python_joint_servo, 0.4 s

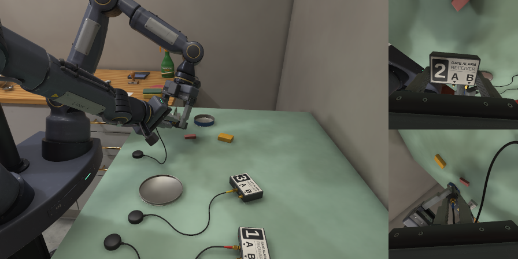R joints -13 41 31 114 10 -11 70, 424 176 120, 36 78 -50, -64 -18 -75, 18. L joints 0 22 -11 96 9 76 53, 411 216 107, -22 -45 -87, 90 -43 0, 84. Torso joints 509. Camera 640 -515 467, -18 87 -46, 98 21 1
right.servo_j([-0.223, 0.718, 0.539, 1.997, 0.170, -0.185, 1.230])
right.gripper.move(0.018)
left.servo_j([-0.001, 0.385, -0.196, 1.672, 0.162, 1.332, 0.920])
left.gripper.move(0.084)
torso.move(0.509)

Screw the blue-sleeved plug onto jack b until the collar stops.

right.servo_j([-0.267, 0.702, 0.479, 1.995, -0.006, -0.179, 1.038])
right.gripper.move(0.015)
left.gripper.move(0.072)
